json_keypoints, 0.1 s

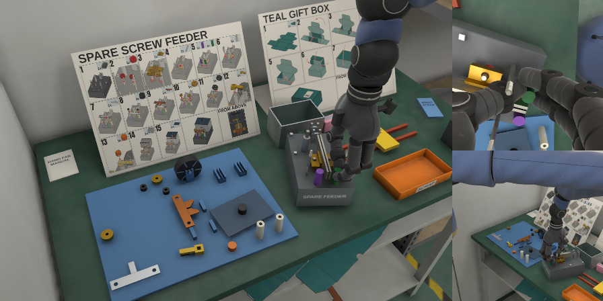R 529 -402 112, -2 6 -100, -88 46 5, 0, tips 0 -13 176, 15 0 173, -15 16 178. Base. Camera 268 198 734, 52 -51 -69, -69 -72 0
{"arm": {"points": [531.2, -408.8, 232.2, 537.4, -406.8, 112.0, 519.7, -397.5, 112.9], "thumb": [0.0, -12.5, 175.7], "index": [15.2, -0.5, 173.4], "middle": [-15.2, 15.7, 178.4]}, "base": [0.0, 0.0, 0.000]}

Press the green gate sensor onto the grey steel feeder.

{"arm": {"points": [530.6, -409.6, 228.8, 537.1, -407.7, 108.5, 519.1, -398.3, 109.4], "thumb": [0.0, 4.1, 167.5], "index": [15.2, -5.4, 171.2], "middle": [-15.2, -6.5, 168.2]}}
